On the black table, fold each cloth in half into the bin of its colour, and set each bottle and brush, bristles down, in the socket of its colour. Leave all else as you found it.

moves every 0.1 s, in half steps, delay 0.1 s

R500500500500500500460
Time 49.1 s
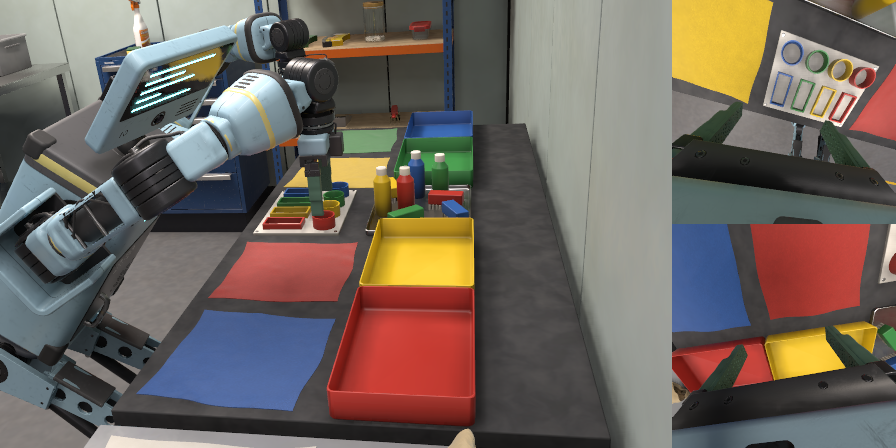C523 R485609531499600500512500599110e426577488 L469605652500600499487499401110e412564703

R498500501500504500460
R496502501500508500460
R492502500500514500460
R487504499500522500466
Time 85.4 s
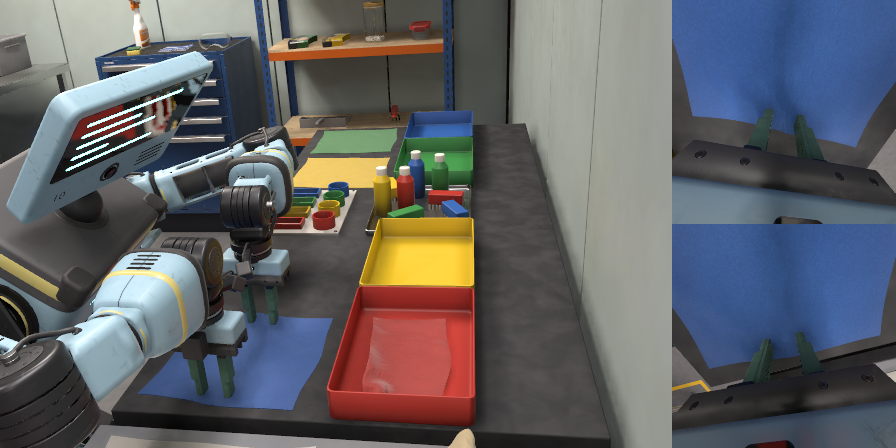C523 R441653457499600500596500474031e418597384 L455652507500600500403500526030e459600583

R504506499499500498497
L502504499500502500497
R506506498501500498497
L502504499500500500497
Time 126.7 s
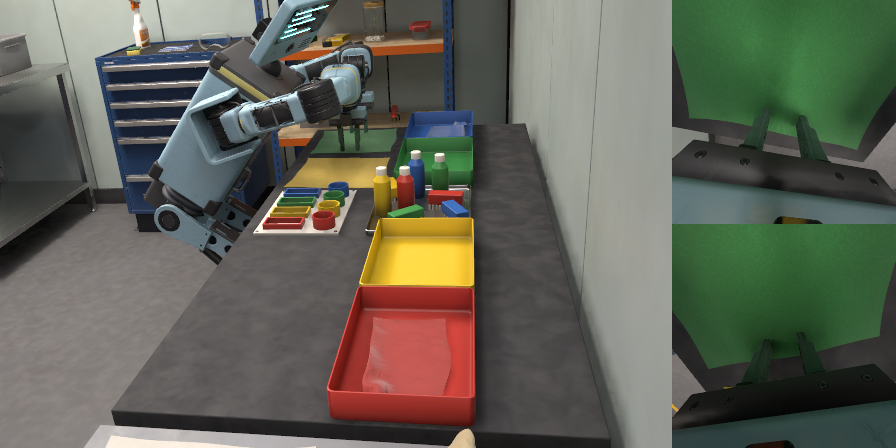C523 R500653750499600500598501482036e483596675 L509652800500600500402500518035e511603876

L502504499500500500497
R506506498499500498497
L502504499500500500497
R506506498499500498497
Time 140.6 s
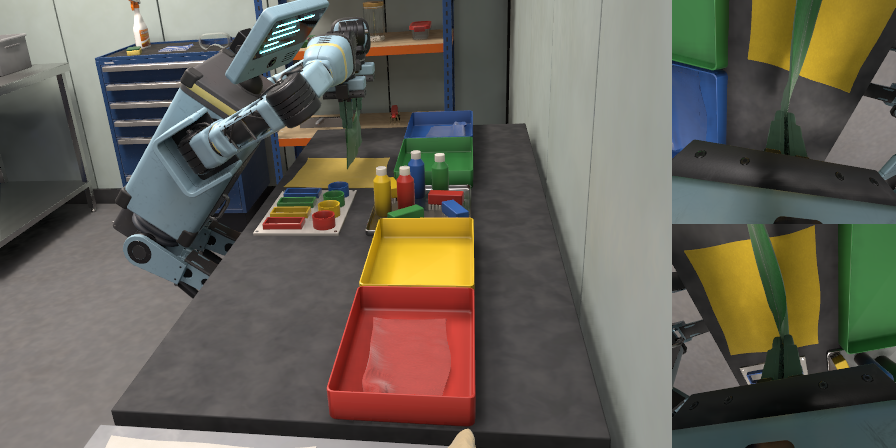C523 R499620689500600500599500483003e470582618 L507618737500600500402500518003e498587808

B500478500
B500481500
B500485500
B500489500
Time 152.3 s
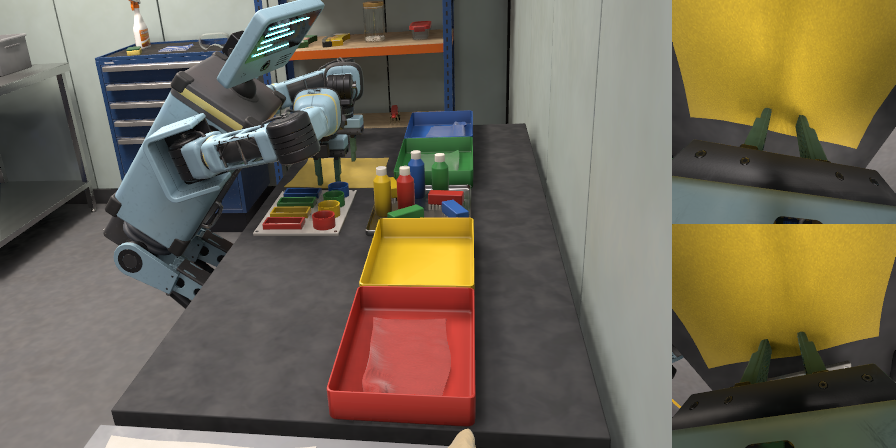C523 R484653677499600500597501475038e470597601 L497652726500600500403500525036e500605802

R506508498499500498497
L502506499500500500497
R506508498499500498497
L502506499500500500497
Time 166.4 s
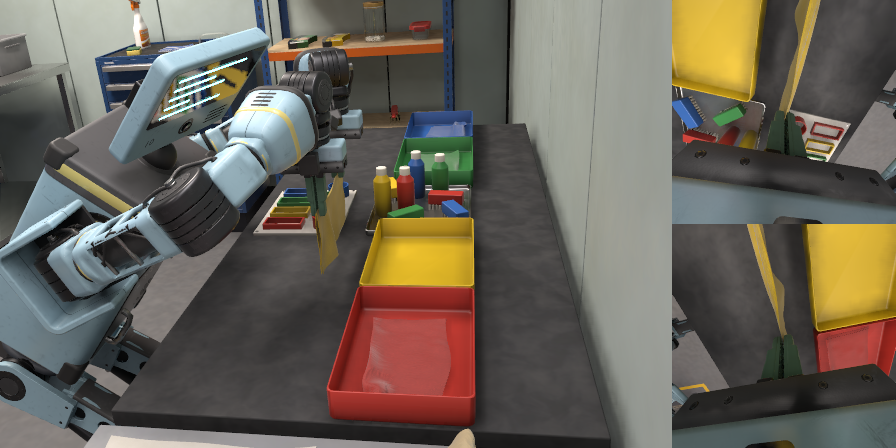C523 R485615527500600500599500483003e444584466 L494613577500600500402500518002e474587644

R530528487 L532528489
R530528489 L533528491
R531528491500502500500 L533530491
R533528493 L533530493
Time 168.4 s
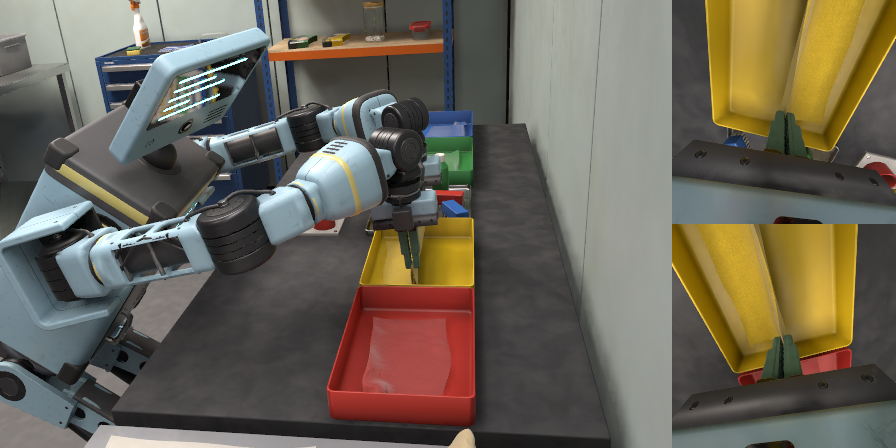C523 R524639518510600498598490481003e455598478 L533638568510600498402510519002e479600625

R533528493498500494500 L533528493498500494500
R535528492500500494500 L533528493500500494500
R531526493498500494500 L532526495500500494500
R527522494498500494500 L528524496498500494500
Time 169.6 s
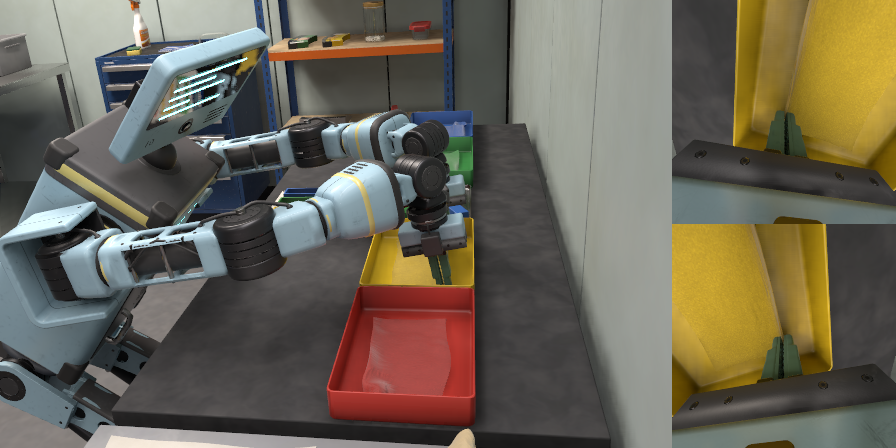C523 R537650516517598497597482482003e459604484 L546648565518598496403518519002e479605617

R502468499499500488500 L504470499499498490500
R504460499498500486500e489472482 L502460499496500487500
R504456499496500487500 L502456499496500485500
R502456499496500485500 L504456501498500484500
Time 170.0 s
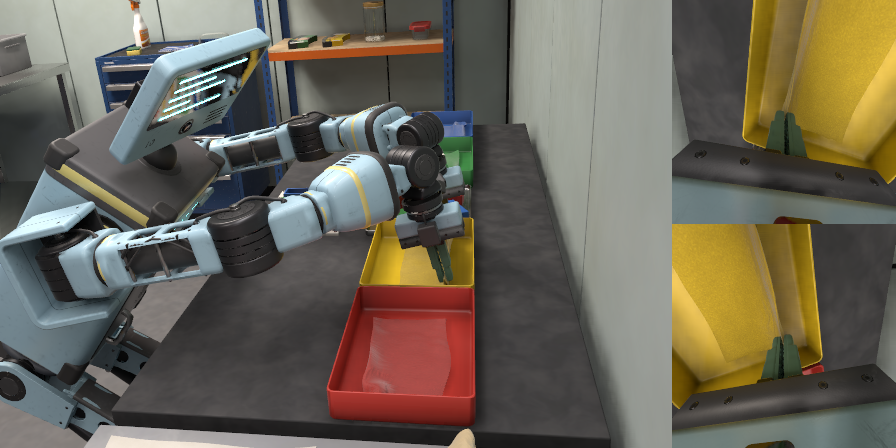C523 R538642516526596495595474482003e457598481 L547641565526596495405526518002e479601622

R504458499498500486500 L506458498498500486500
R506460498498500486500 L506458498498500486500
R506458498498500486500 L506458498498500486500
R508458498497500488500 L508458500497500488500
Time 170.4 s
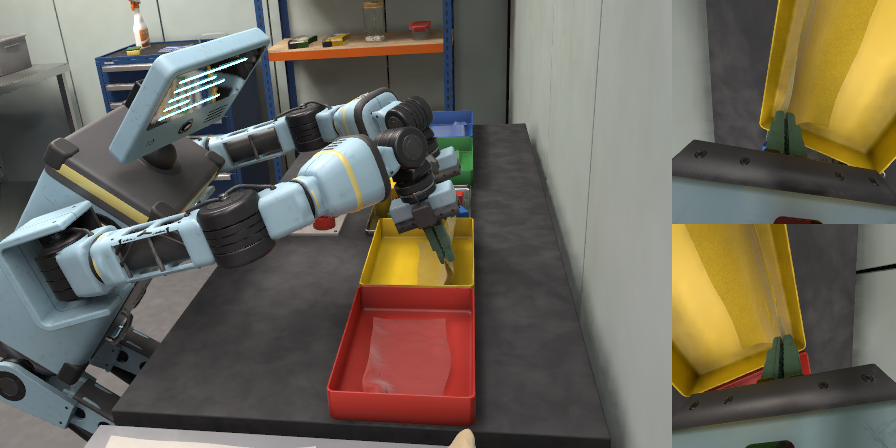C523 R539634516535593493592464483003e455595478 L548633565535593493408536517002e478598624

R510456497497500488500 L512458499497500488500
R512458499499500488500 L514460498499500488500e492476500
R510468499499500490500 L510466499499500490500
R508476498498500494500 L506476498498500494500
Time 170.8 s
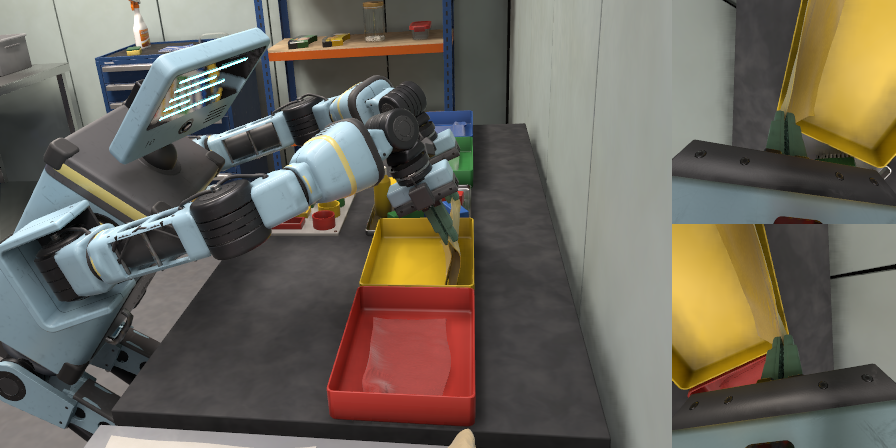C523 R541625515543590492588456483003e454591478 L550623565543590492412544517002e477594625

L504488499499500496500
hold
R500500500
hold
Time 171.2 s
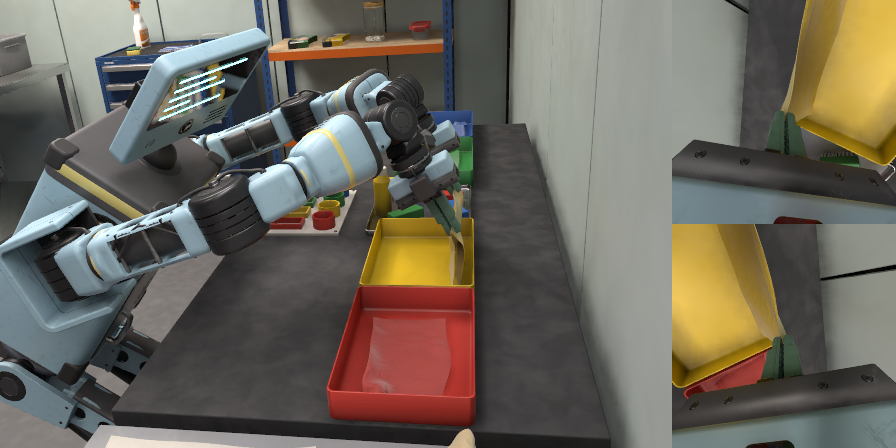C523 R542622515546588491587453484003e453590479 L551620564546588491413547517002e477592625

L501500502
hold
hold
hold
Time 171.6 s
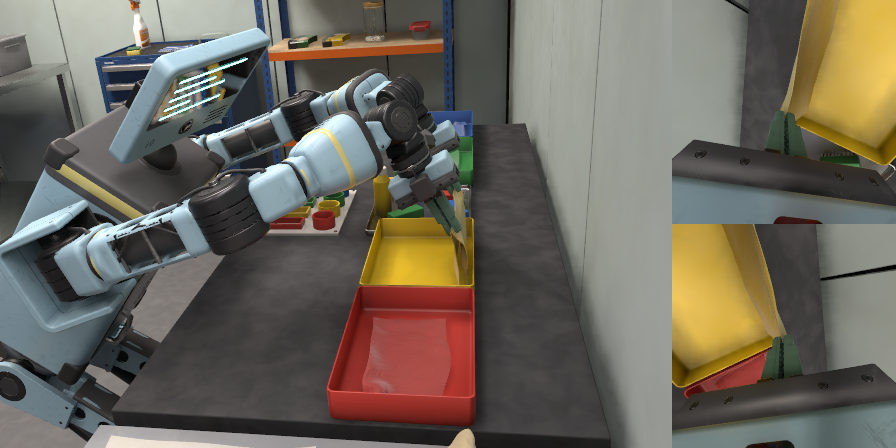C523 R542622515546588491587453484003e453590479 L551620565546588491413547517002e477592625

hold
hold
hold
hold
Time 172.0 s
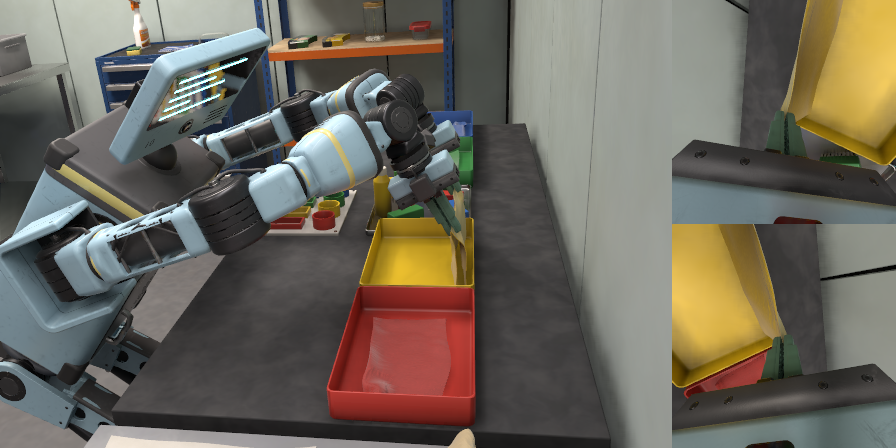C523 R542622515546588491587453484003e453590479 L551620565546588491413547517002e477592625

hold
hold
hold
hold
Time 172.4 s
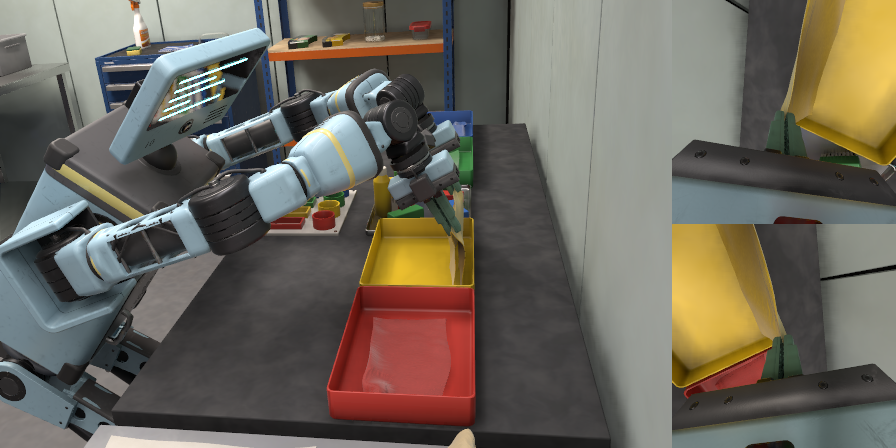C523 R542622515546589491587453484003e453590479 L551620565546588491413547517002e477592625

hold
hold
hold
hold
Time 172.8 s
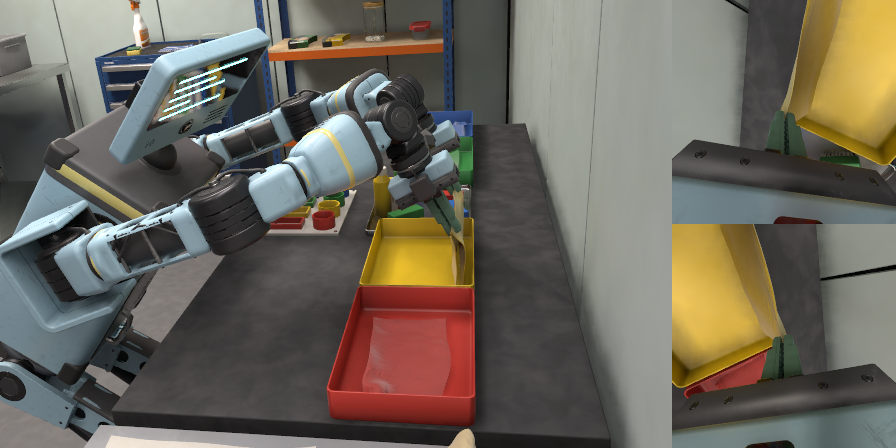C523 R542622515546589491587453484003e453590479 L551620565546588491413547517002e477592625

hold
hold
hold
hold
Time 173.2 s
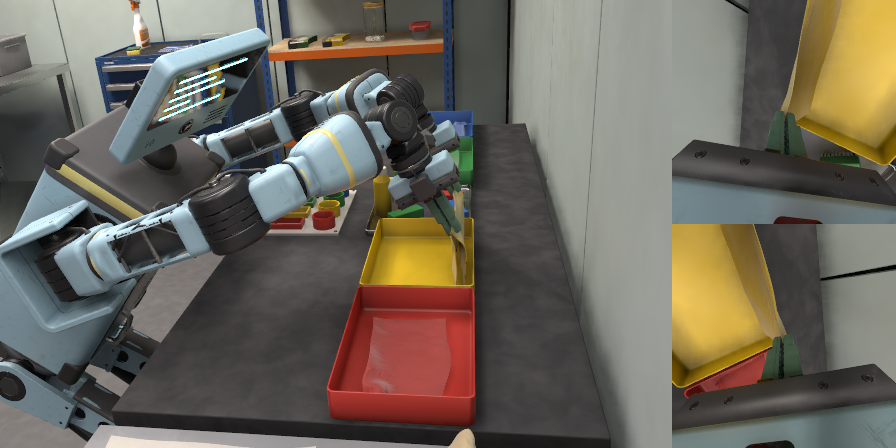C523 R542622515546589491587453484003e453590479 L551620565546588491413547517002e477592625

hold
hold
hold
hold
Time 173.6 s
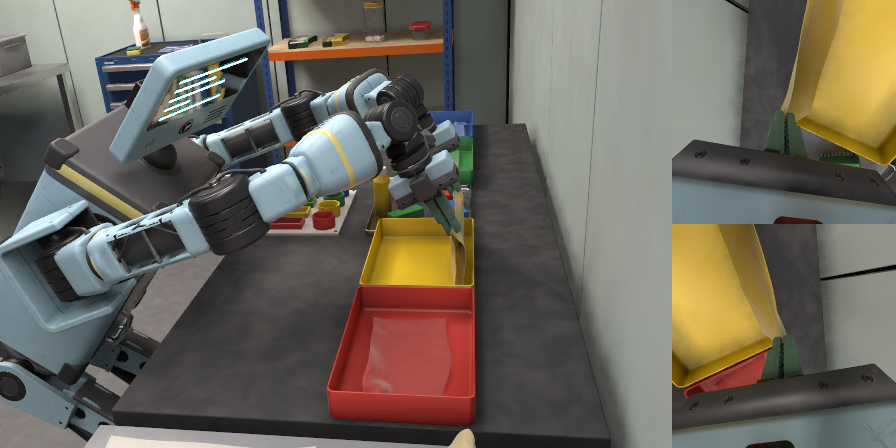C523 R542622515546589491587453484003e453590479 L551620565546588491413547517002e477592625

hold
hold
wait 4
R500506500 L500506500
R500512500 L500512500
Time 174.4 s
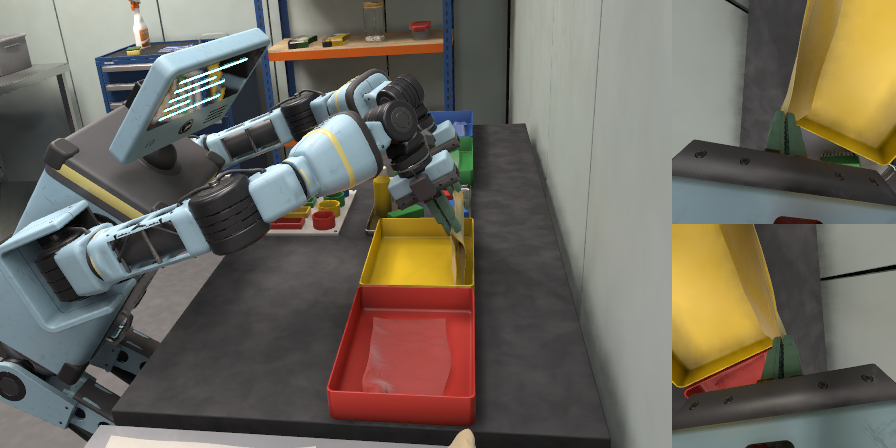C523 R542622515546588491587453484003e453590479 L551620565546588491413547517002e477592625

R499518498 L500518500
R499522498 L500520500
R498522501 L498522501
R496520501 L496520501
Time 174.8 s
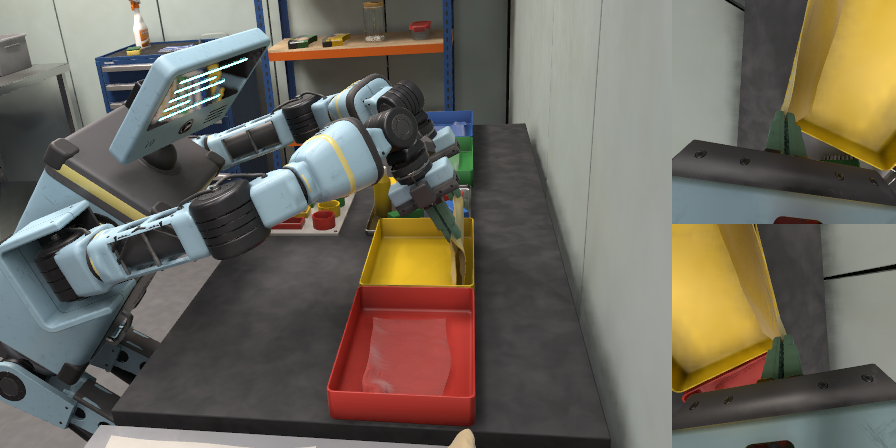C523 R542626515546589491587454484003e454592477 L551624564546588491413547517002e478595627

R490516501 L490516503
R484512502 L482512503501500502500
R476508505 L476508505
R471508506501500502500 L471506506501500502500
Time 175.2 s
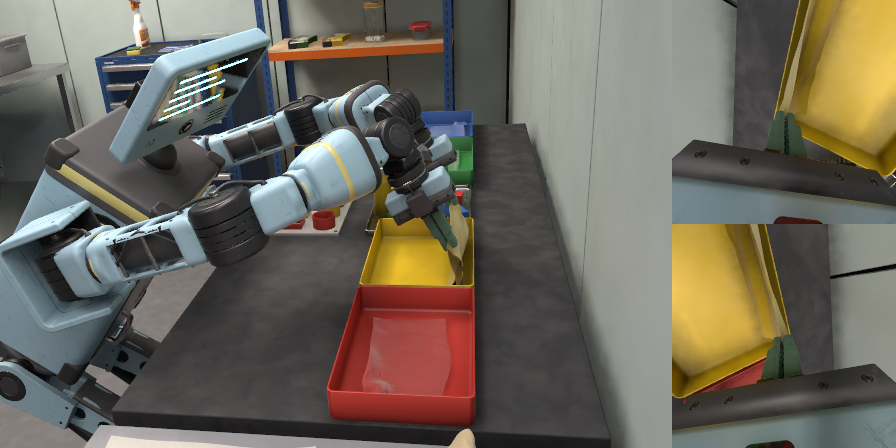C523 R540629515546588491587453484003e453593475 L549627565546588491413547516002e478596629

R468508505 L469508507
R470510504501500504500 L471510506501500502500
R474512503 L474512505501500504500
R476516505499500504500 L476514505501500504500
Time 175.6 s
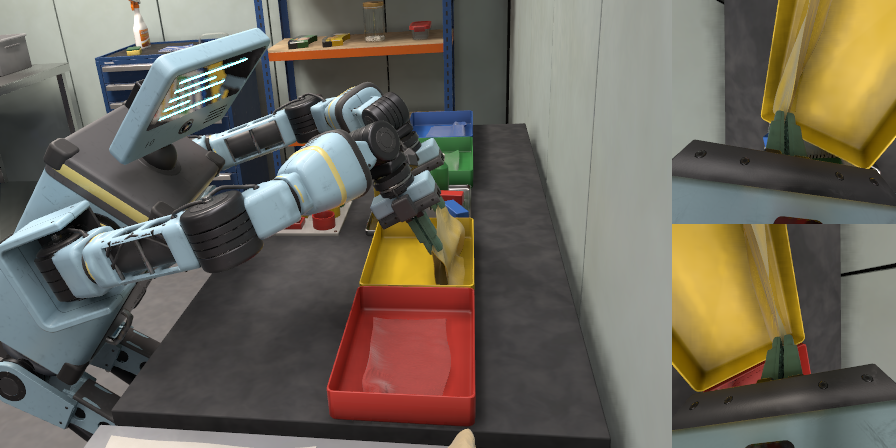C523 R533631517545589492588455483003e451593471 L542629566545589491413546517002e478596635

R478518504499500504500 L478516504501500504500e499496511
R478518504502500506500 L478518504501500504500
R478520504 L478520504501500504500
R480520504501500504500 L480522504502500506500
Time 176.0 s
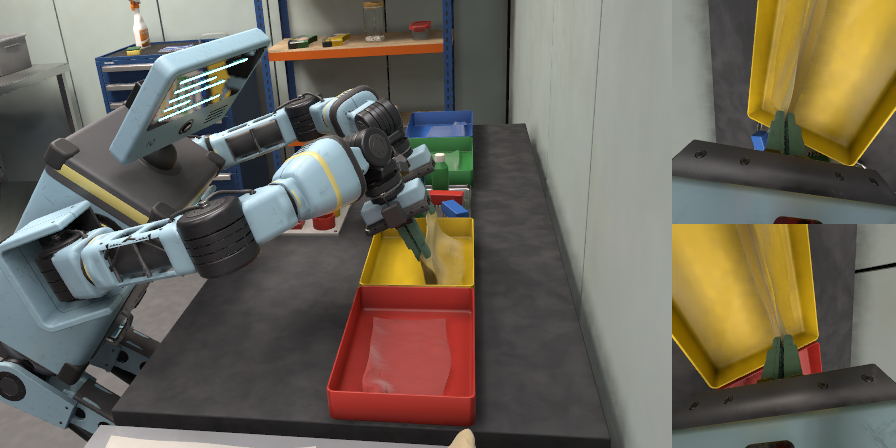C523 R528635518542591492589457483003e450594468 L537633567542590492411543517002e478596638

R480520504502500506500 L481520505502500506500
R480520504502500506500 L478518504500500506500
R478520504500500506500 L478520504500500506500
R478520504500500506500 L478520504502500506500
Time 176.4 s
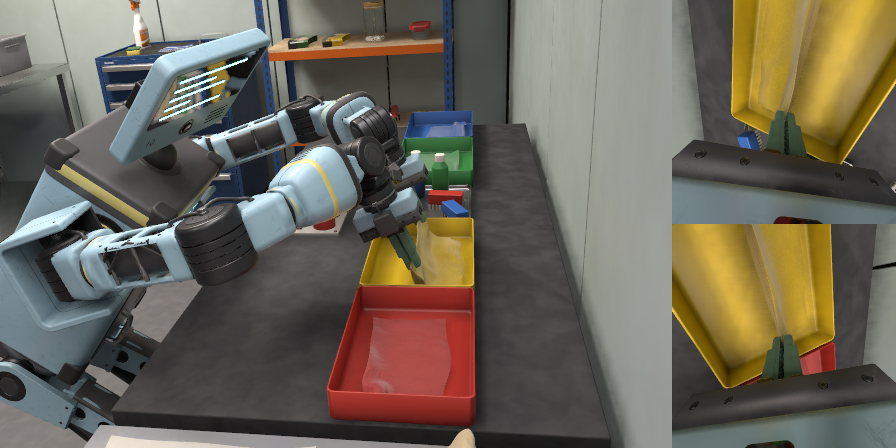C523 R523639518539592493590461483003e450596466 L533637568539592492410539517002e478598640

R480520504e495502491 L480520504501500504500
R480520504502500506500e496500493 L480520504502500506500
R480520504502500508500 L478520504502500508500
R480520504500500508500 L478520504502500508500
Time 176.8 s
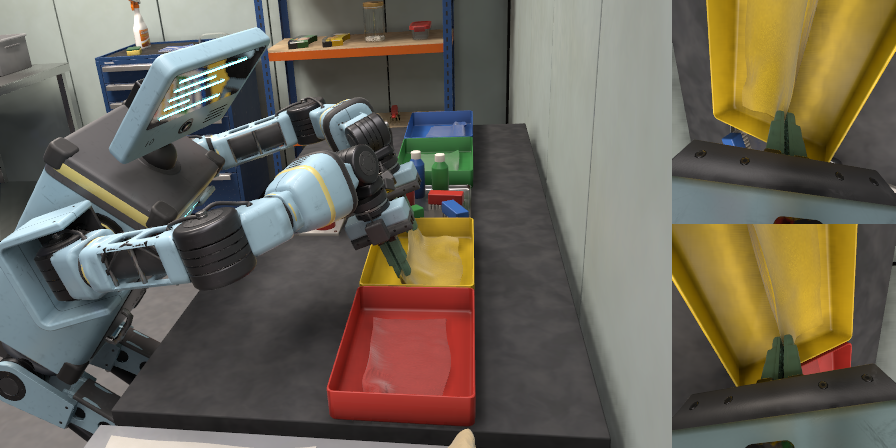C523 R518644519534594494592465483003e449597464 L527642569534594493408535518002e478600642

R480520502500500508500 L480520504500500508500
R478518504503500510500 L481518505501500510500
R480516504503500510500 L483516505503500510500
R484514502500500508500 L484514502502500508500
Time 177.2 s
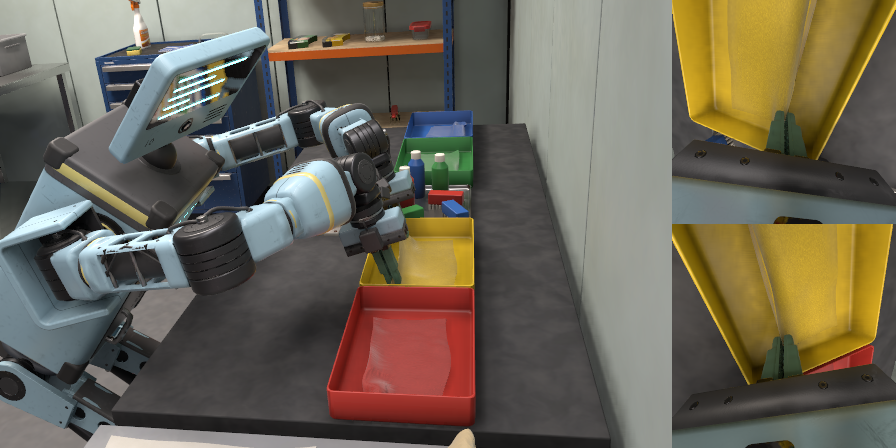C523 R514648520528596495594472482003e449599464 L523646570528596494406528518002e478602643

R488510501500500506500 L488510501502500506500
R492508502502500506500 L492506502502500506500
L496504501
L498502501
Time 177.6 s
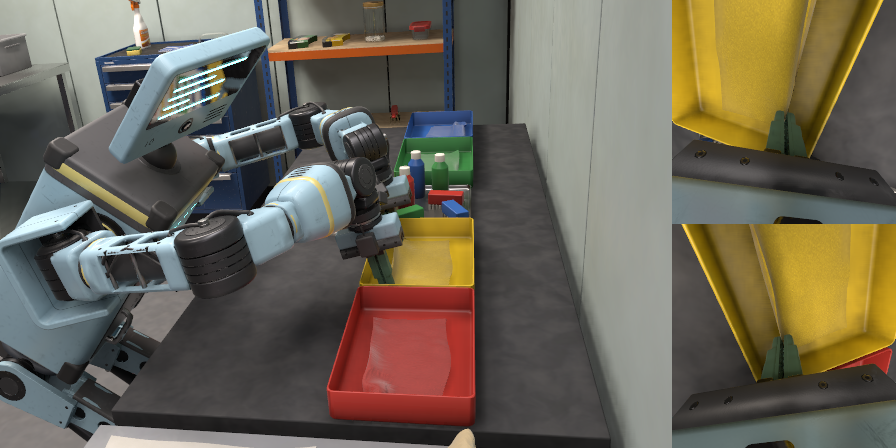C523 R511650521523597496595476482003e449600464 L521648570524597495405524518002e478603643

hold
hold
R500500500500500500521 L500500500500500500522
hold
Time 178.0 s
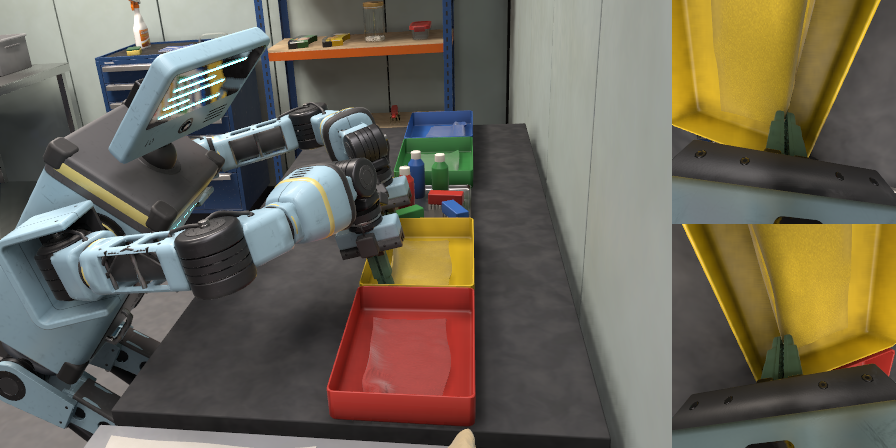C523 R511650521523597496595476482003e449600464 L520648570523597495405524518002e478603643

hold
hold
hold
hold
R498486501501500502500 L498486501501500502500
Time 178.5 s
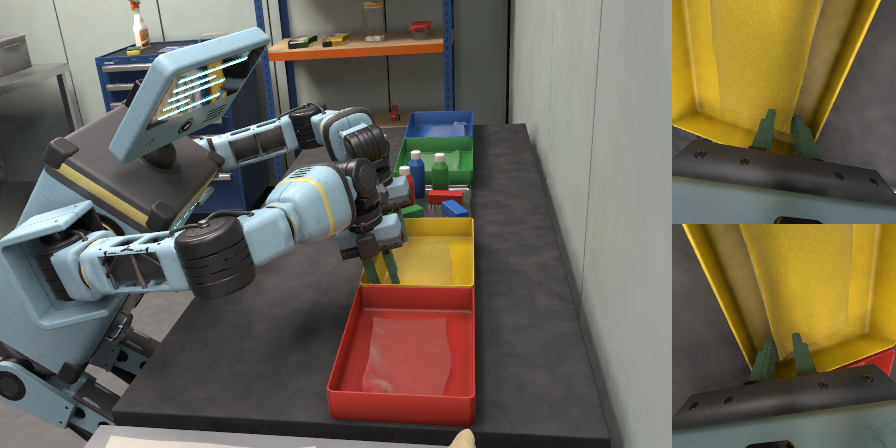C523 R511650521523597496595476482024e449600464 L520648570523597496405524518024e478603643

R496472501500500506500 L496472501502500506500
R494466502501500510500 L496466501501500510500
R494468502503500512500 L496468501501500512500
R496468501503500512500 L496468499503500512500
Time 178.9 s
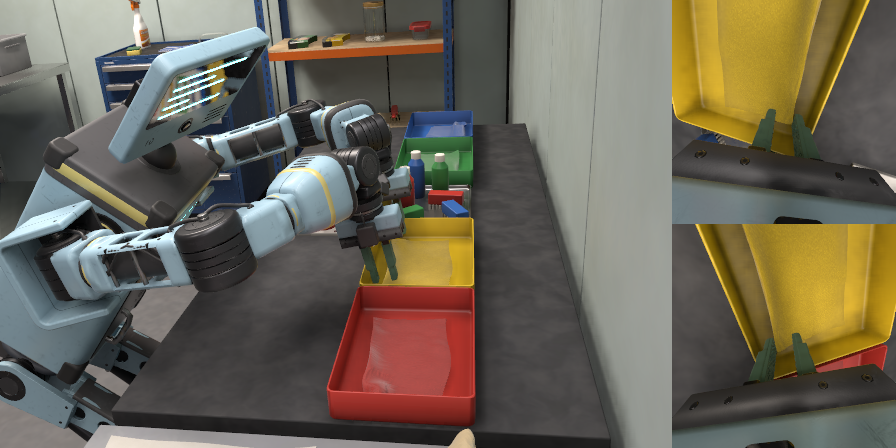C523 R510644521518598496597482482024e450598465 L520643571518598496403518518024e478601642

R496472501501500510500 L496472499503500512500
R496482501500500506500 L496482501
hold
hold
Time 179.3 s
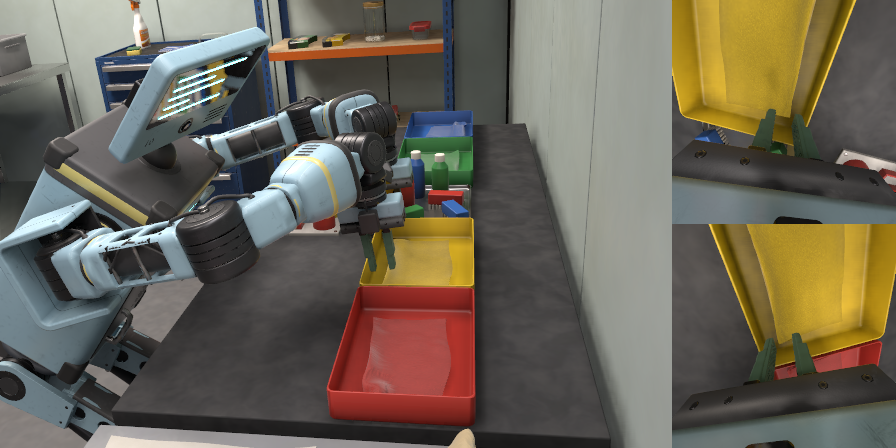C523 R510639521512599497598488482024e450595467 L519638570512599498403512519024e478598639

hold
R500498500 L502498499
R500490500e498496499 L500490500e502500499
R500480500e498490501 L500480500e501500496
R500470500e499482502 L500470500e501496496
R500464500e497474503 L500464500e498486494
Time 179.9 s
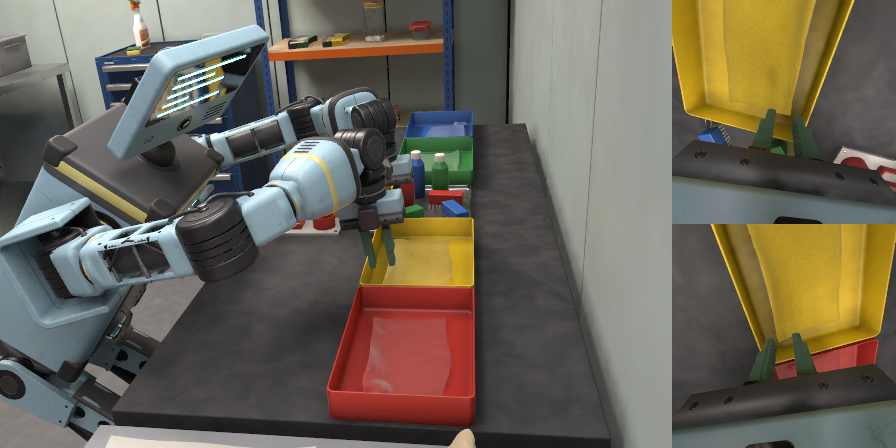C523 R510636521512599497598487482024e450593468 L519634571512599498403512519024e478598638

R498456501e495468505 L498456501e495478491
R500448500e495462505 L500448500e495472491
R500444500e496460507 L500444500499498498500e495470489
R500446500e496458507 L499446498e495468491
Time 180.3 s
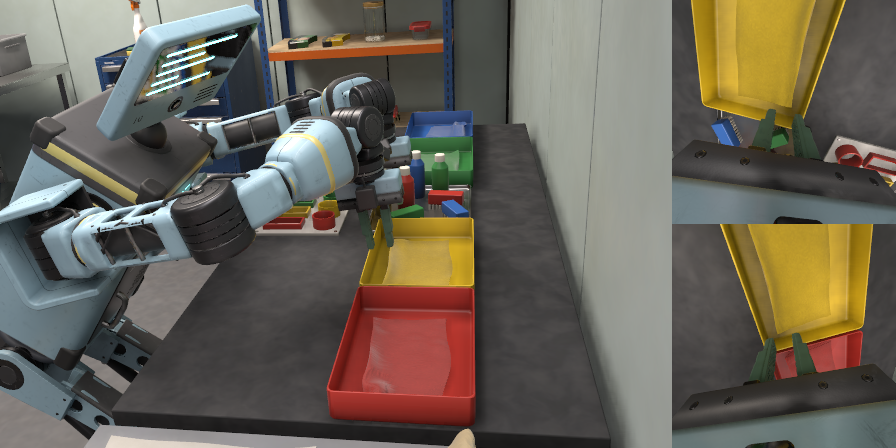C523 R510627521512599497598487482024e449587469 L519625571512599498403512519024e477594636

R500456500e495462505 L500456500500500500500e495466491
R500458500e495464504 L500460500e496468493
R500458500e495464504 L500458500e496468493
R500460500e495464504 L500460500e496468493
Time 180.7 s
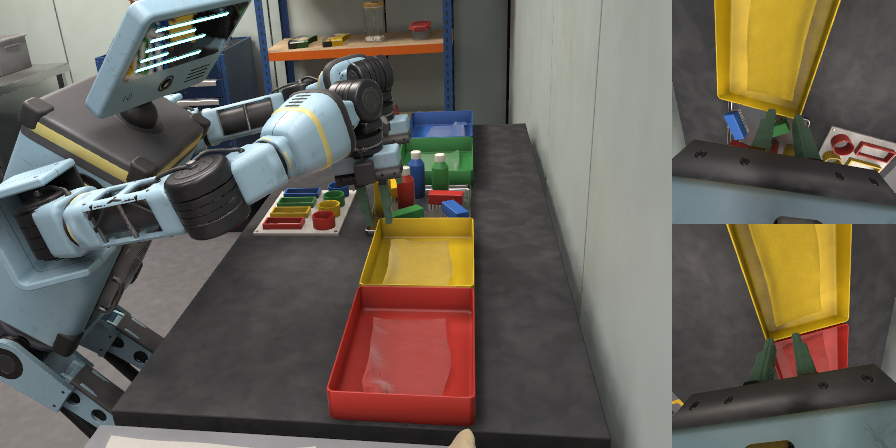C523 R510615521513599497598487482024e448576471 L519613571513599497403513519024e476585634

R500462500e497466503 L500462500e496468493
R500458500e495462504 L500460500e494466493
R500456500e495458504 L500456500e494464493
R500454500e495458504 L500454500e494462493
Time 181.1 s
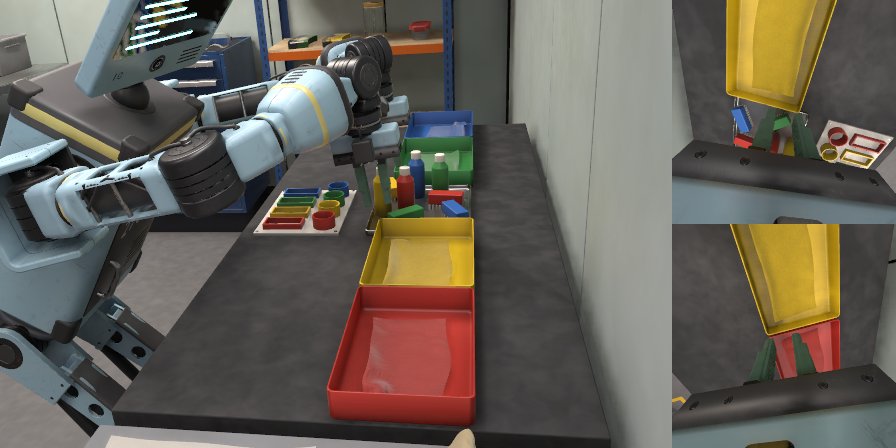C523 R510606521512599497598487482024e447568472 L519604571513599497403513519024e475577633

R500450500499500498500e495456505 L500452500e493460491
R500454500e493456504 L500452500e493460491
R500458500e493460506 L500458500e493462491
R500462500e495462505 L500462500e492466494
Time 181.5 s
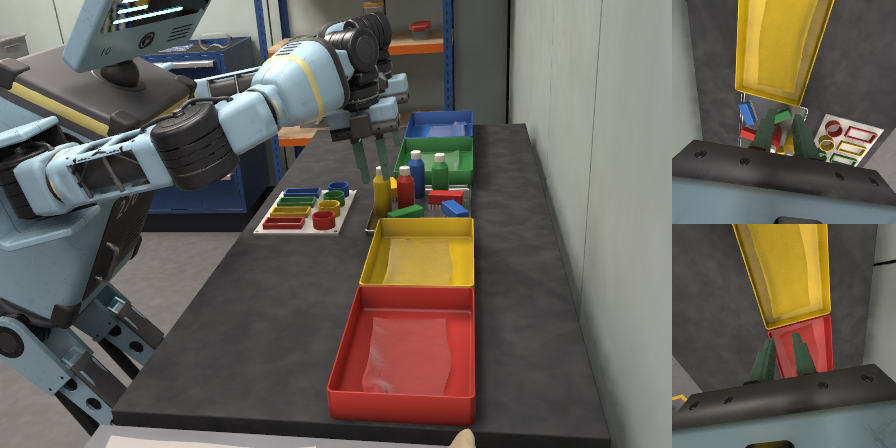C523 R509595521513599497597486482024e446558473 L519593571513599497403513519024e473568631

R500456500e493456506 L500456500e490460494
R500458500e491456507 L500456500e490458493
R500462500e492460508 L498462499e490464493
R500462500e492462508 L500464500e490468493
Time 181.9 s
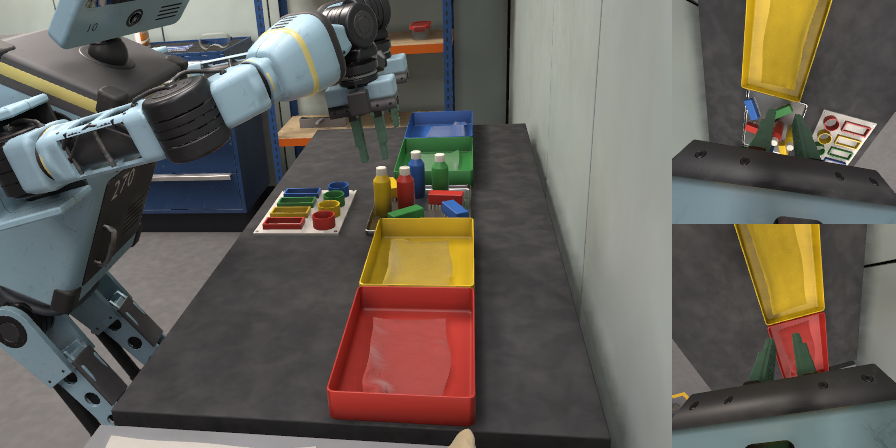C523 R509587521513599497597487482024e445551474 L519585571513599497403513519024e472562630

R500468500e492466508 L501468502e490470493
R500468500e490466509 L500468500e487468491
R500470500e489464512 L499470498e484468488
R500476500e487464514 L499478498e480468487
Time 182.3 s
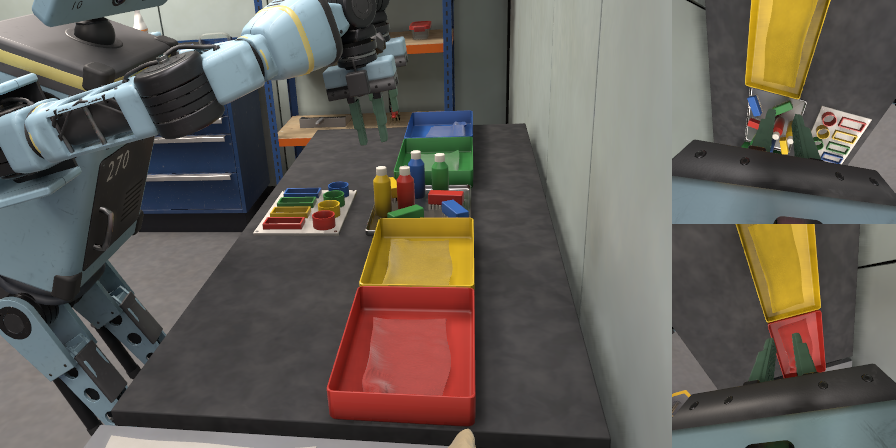C523 R510579521513599497597487482024e443541477 L519577571513599497403513519024e468553627

R502488499501500502500e491476513 L502490499e484480488
R502502501 L502502501501500502500e493498490
R502512499501500502500 L501510502e500510494
hold
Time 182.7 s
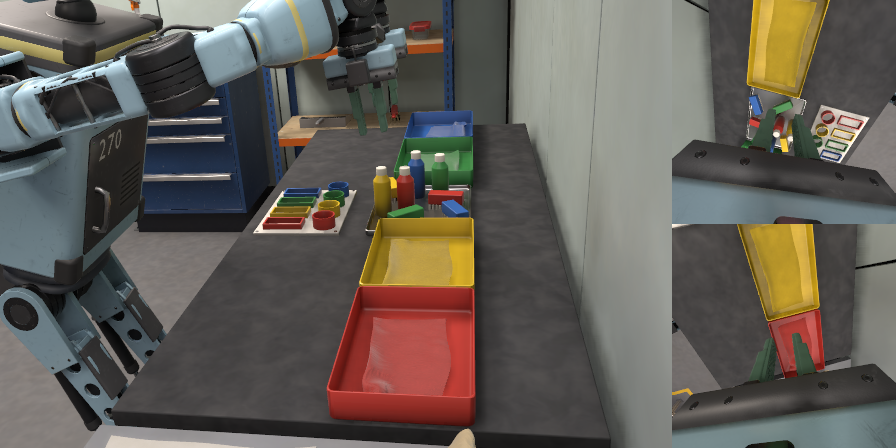C523 R510578521512599498598488482024e442539479 L519576571512599498402512519024e466552625

hold
hold
L500496500
L501498502 B500499500
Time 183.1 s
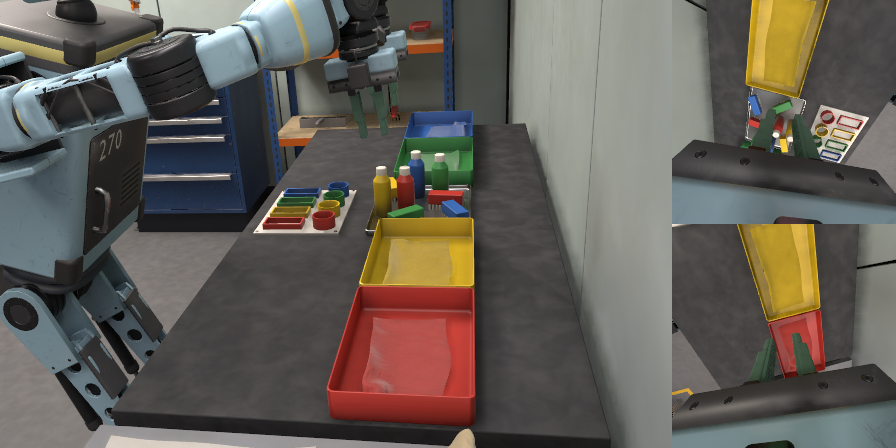C523 R510577521512599498598488482024e441538479 L519576571512599498403512519024e466551625

L499498504 B501497500
L494498510 B503495500
L494498514 B504493500
L495498518 B505491500
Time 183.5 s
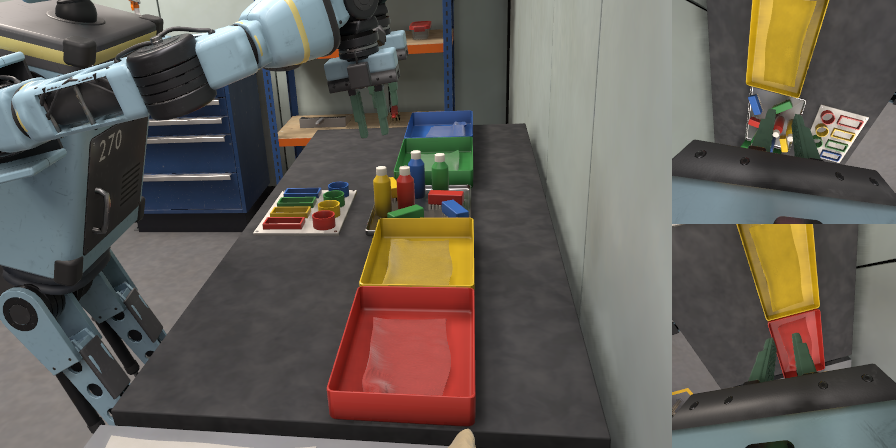C523 R510577519512599498598488482024e442538477 L519576571512599498403512519024e467552626

L493498521 B506489500
L490496524 B506488500
L491498526 B507487500
L489498528 B507487501
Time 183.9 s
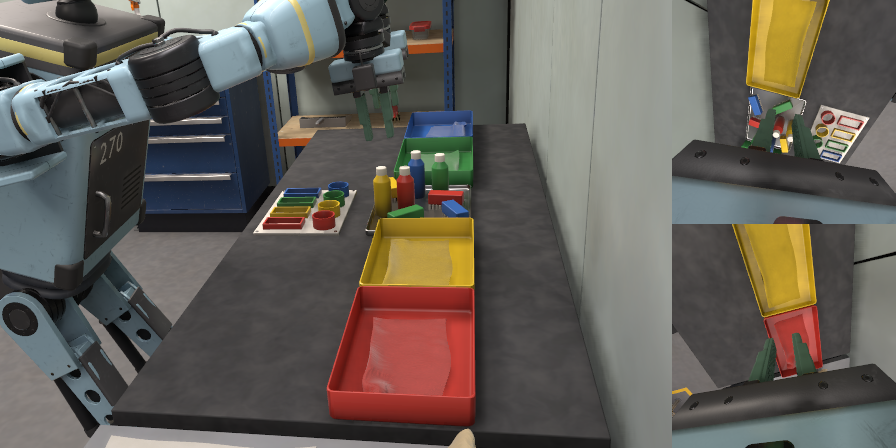C523 R512577514512599498598488482024e444538471 L519576570512599497403513519024e469554626

L491500527 B507488501
L493500525 B506488500
L492498523 B505489500
L490498517 B505491500
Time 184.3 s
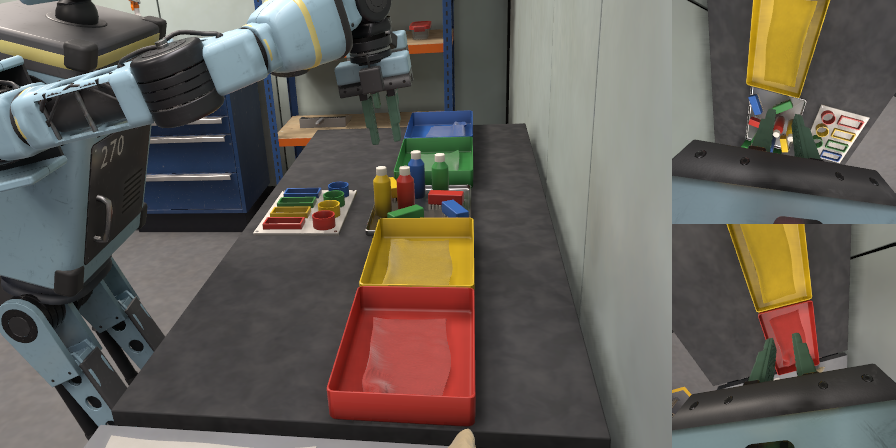C523 R514577509512599498598488482024e446538467 L519576571512599497403513519024e470555626

L492498515 B504493500
L497500511 B503495500
hold
L499498502 B500499500
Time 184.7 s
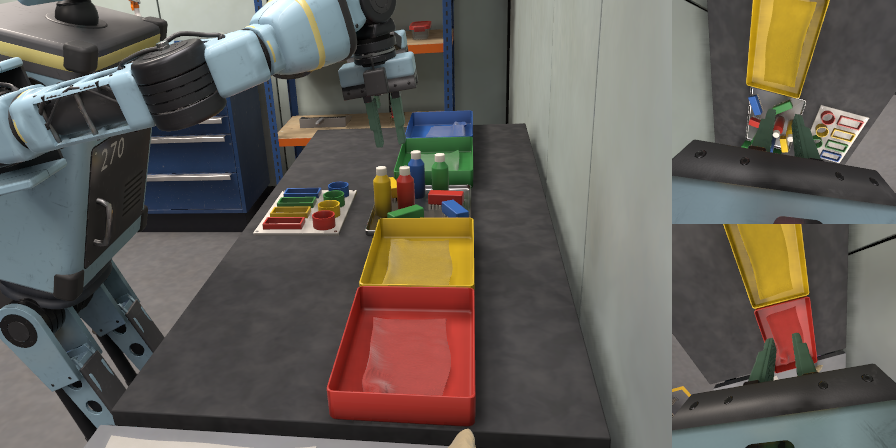C523 R516577505512599498598488482024e447538463 L519576570512599498403512519024e471556626

L499498504
L497498505 B501498500
L499500504 B502497500
L499502504 B502497500
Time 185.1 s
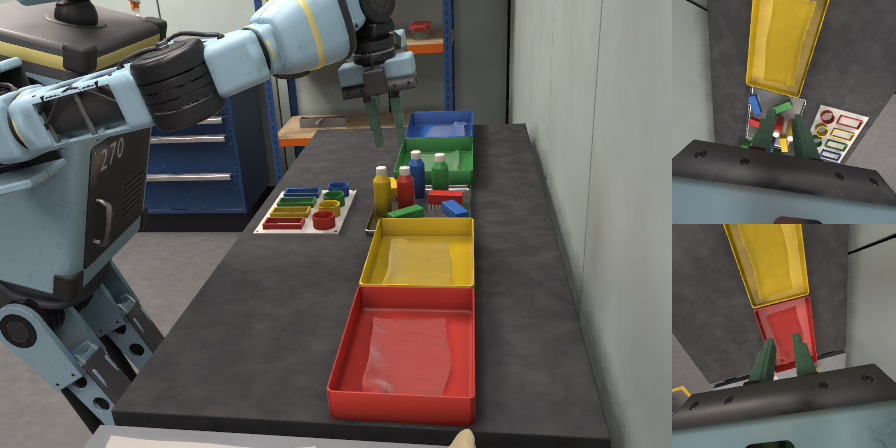C523 R515577505512599498598488482024e447538463 L519575571512599497403513519024e471556626

L498500507 B502496500
L495498512 B502495500
L495498512 B503494500
L495500512 B503494500
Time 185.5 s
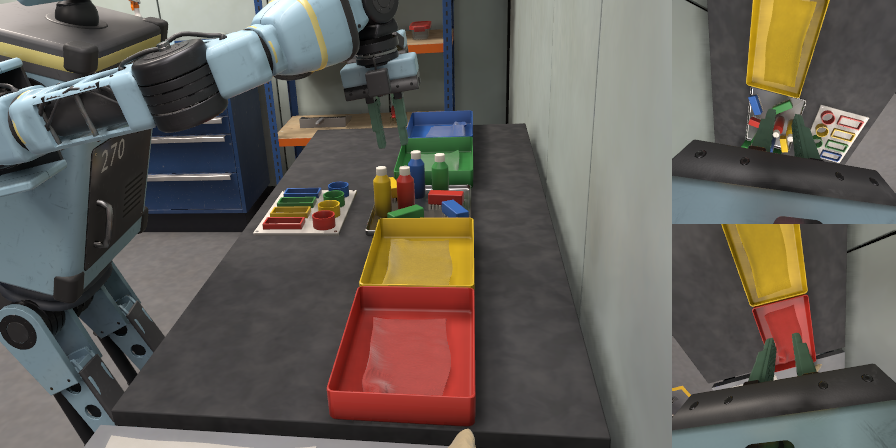C523 R516577503512599498598488482024e448538460 L519575571512599497403512519024e472557626

L496500514 B504494500
L494500516 B504493500
L494498516 B504492500
L494500516 B504492500
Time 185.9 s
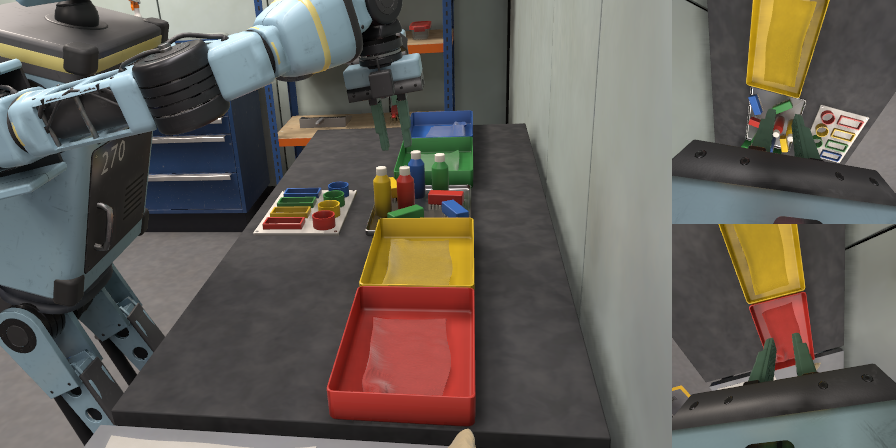C523 R517577500512599498598488482024e449538458 L519576571512599498403513519024e472558626

L494500516 B505491500
L493500519 B505491500
L493500519 B505491501
L493500519 B505491501
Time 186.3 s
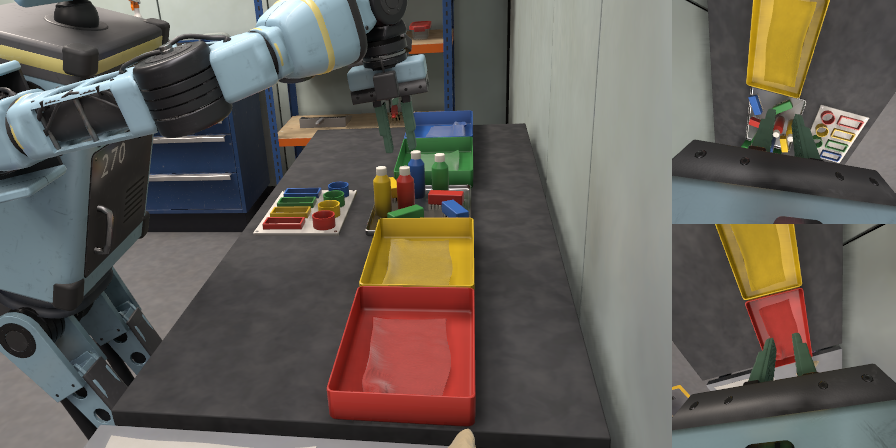C523 R519577496512599498598488482024e450538454 L519575570512599498403512519024e473559626

L493500521 B505491500
L493500521e494496523 B505490500
L493500519e494494523 B505490500
L493498519e495498520 B505491500
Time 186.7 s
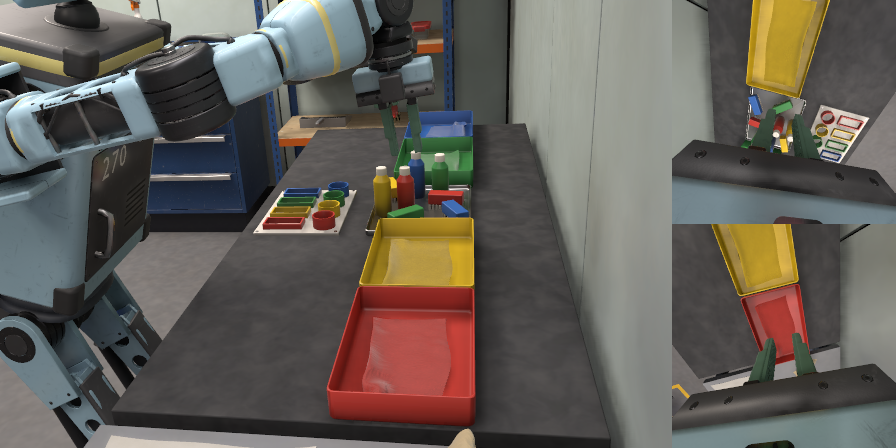C523 R521577491512599498598488482024e453538449 L519576571512599498403512518024e473559626

L493500519e495500518 B504491500
L493500521 B504491500
L492498517 B504492500
L494500514 B505492500
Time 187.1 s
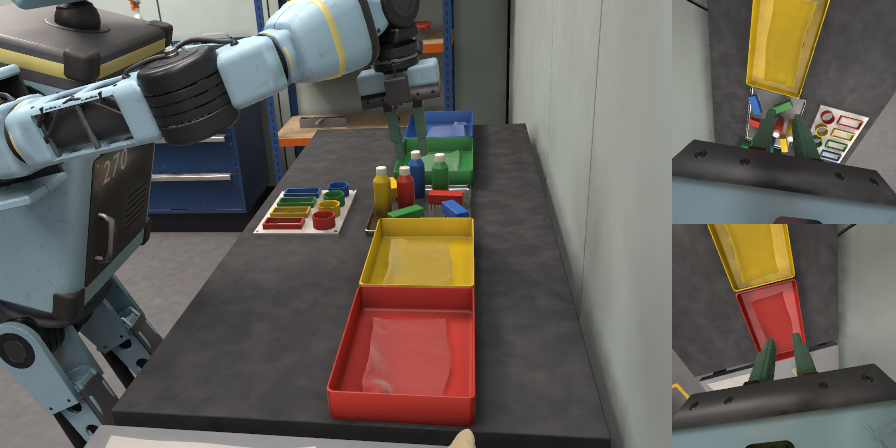C523 R522577487512599498598488482024e454538444 L519575570512599498403513519024e473559626

L496500516 B504492500
L496500516 B504493500
L494500514 B504494500
L494500514 B503494500
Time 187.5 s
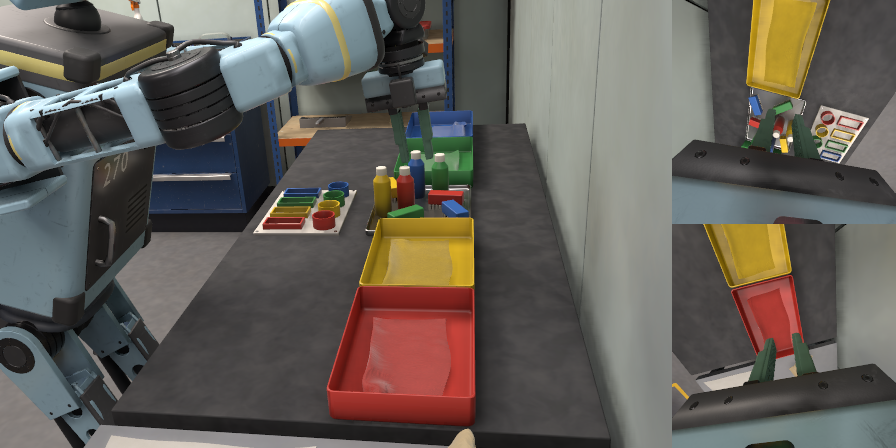C523 R523577484512599498598488482024e455538442 L519576570512599498403512519024e473559626

L497502511 B502495500
L496500509 B502495500
L496498507 B502496500
L498500507 B502497500
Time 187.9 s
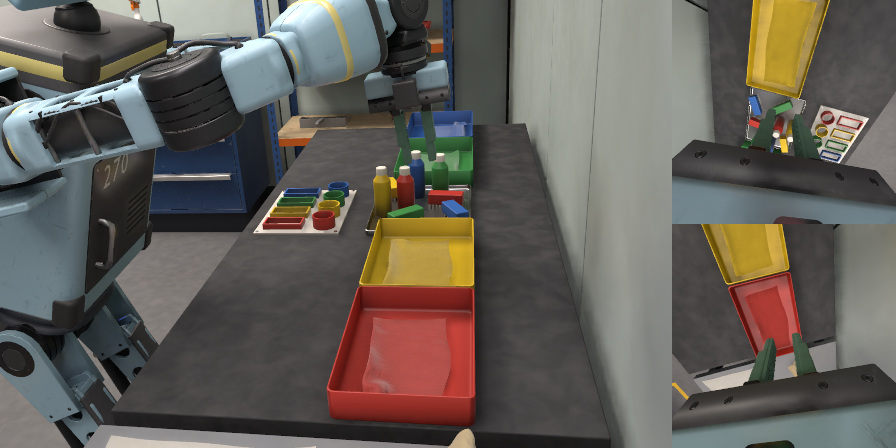C523 R524577482512599498598488482024e456538439 L519576570512599498403512519024e473560625

Le498494507 B501498500
L499500504
hold
hold
